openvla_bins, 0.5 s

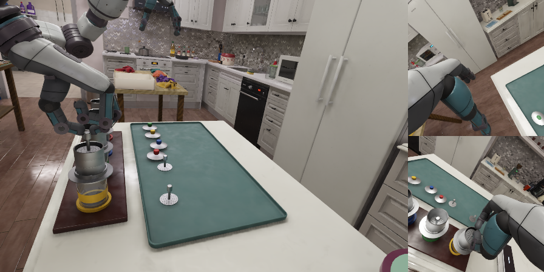R -219 -1 414, -10 91 39, 93 -4 35, 0, tips 24 44 133, 27 70 136, 9 54 84. L -179 -437 893, -11 91 39, -92 6 -39, 119, tips 22 14 152, 30 -130 154, 6 -130 154. Camera 353, 11 -91 -39

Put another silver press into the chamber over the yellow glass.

126 142 134 128 128 128 0 128 128 128 128 128 128 128 128 128 128 128 128 128 128 128 255 128 128 128 128 128 128 128 128 128
